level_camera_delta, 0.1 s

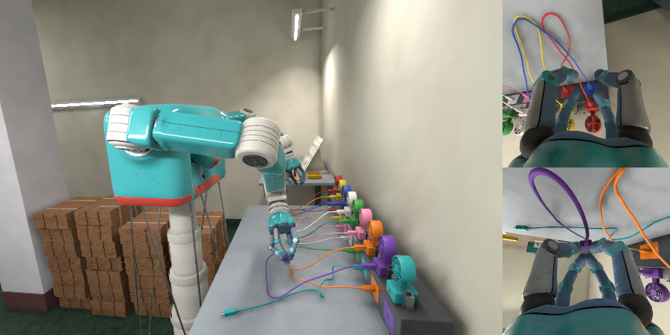R 83 388 659, 7 71 -70, 81 -45 -37, 6, tips 0 -16 120, 15 0 121, 0 4 115, -5 0 115. L 220 332 1235, 32 94 -14, -32 24 91, 35, tips 0 24 123, 24 0 123, 0 -24 123, -24 0 123. Base. Camera 465, -1 19 98, 100 5 0

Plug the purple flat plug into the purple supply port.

R517491462501475496494t500533473i458500455m500471469r530500469 L500500500500500500501t500500500i500500500m500500500r500500500 B500500500
